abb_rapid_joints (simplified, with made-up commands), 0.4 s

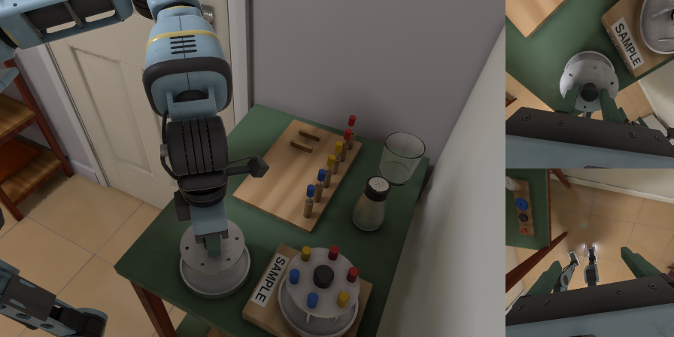R joints 21 -1 -15 114 0 -115 15, 360 -166 766, 0 0 -100, 0 -100 0, 110. L joints 121 29 -114 105 -84 70 -89, 456 117 941, 0 -1 -100, 30 -95 0, 39. Torso joints 462. Base. Camera 564 -220 1474, -8 68 -73, 99 10 -1
T_ROB_R: MoveAbsJ [20.6,-0.6,-15.1,114.4,-0.4,-115.5,14.9], v10, fine, tool0;
T_ROB_R: g_MoveTo 110.0;
T_ROB_L: MoveAbsJ [121.4,28.7,-113.8,105.4,-84.1,69.8,-89.1], v10, fine, tool0;
T_ROB_L: g_MoveTo 38.8;
Set_torso [461.8];
Set_base [0.0,0.0,0.0];

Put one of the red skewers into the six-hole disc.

T_ROB_R: MoveAbsJ [20.5,-0.6,-15.1,114.4,-0.4,-115.4,14.9], v10, fine, tool0;
T_ROB_L: MoveAbsJ [122.7,29.2,-112.9,105.9,-83.1,71.0,-89.2], v40, fine, tool0;
Set_base [0.0,-0.1,0.0];
